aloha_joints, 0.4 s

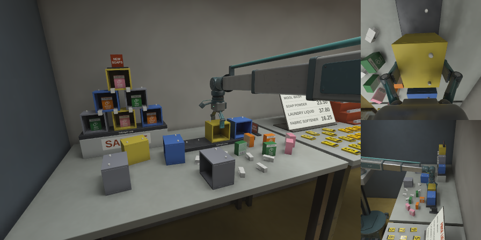R joints 2 86 184 198 0 -86 88, 890 -32 105, 0 0 -100, 100 0 0, 85. Torso joints 706. Base. Camera 77 427 400, 92 -28 -27, -30 -95 -4
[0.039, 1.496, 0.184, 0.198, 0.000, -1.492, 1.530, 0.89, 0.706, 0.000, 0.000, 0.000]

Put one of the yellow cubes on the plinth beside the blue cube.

[0.038, 1.492, 0.184, 0.198, -0.002, -1.489, 1.530, 1.00, 0.706, 0.000, 0.000, 0.000]
